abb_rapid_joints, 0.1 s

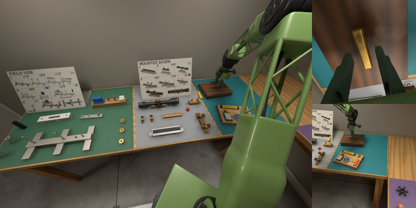R joints -12 43 92 0 44 59, 902 177 73, 0 0 -100, -74 -68 0, 38. Torso joints 625. Base. Camera 6 235 680, 56 34 -76, 52 -86 0
MoveAbsJ [-11.9,43.3,92.5,-0.1,44.3,59.4], vmax, fine, tool0;
g_MoveTo 38.0;
Set_torso [624.5];
Set_base [0.0,0.0,0.0];

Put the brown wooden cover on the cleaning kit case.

MoveAbsJ [-11.8,43.6,92.6,-0.1,43.9,59.3], vmax, fine, tool0;
Set_base [-0.1,0.0,0.0];
